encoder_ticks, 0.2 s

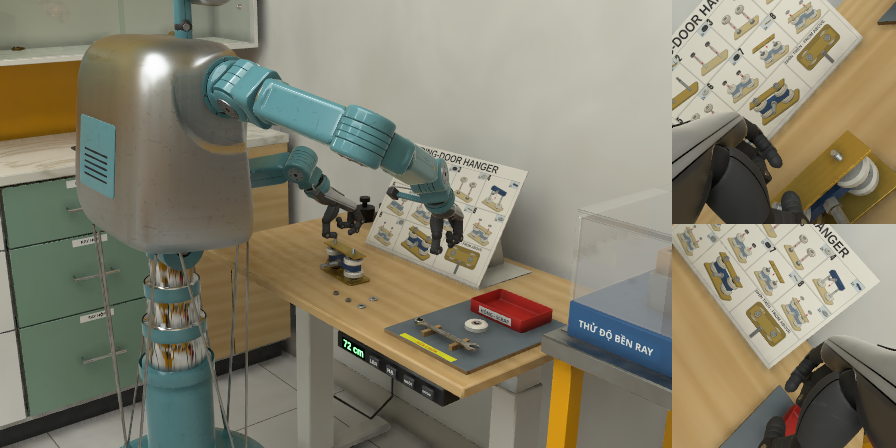R joints 46 81 -67 105 62 -30 21, 450 -412 137, 0 0 -100, 97 24 0, 19, tips 17 23 106, 17 70 108, 6 44 74. L joints 32 -6 -64 89 -12 -86 58, 413 -96 91, 0 1 -100, -99 12 0, 17, tips 16 -25 106, 17 -70 105, 6 -44 72. Torso joints 323. Base. Camera -779 -1623 749, 58 76 -31, 79 -61 0
2571,2975,1281,3243,2753,1712,2285,19,17,23,106,17,70,108,6,44,74,2408,1977,1319,3065,1915,1065,2707,17,16,-25,106,17,-70,105,6,-44,72,323,0,0,2048

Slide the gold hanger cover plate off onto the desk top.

2571,2975,1281,3244,2751,1712,2286,19,16,23,106,17,71,108,6,44,74,2425,1967,1300,3042,1926,1070,2731,26,16,-18,106,16,-76,107,6,-43,74,323,0,0,2048
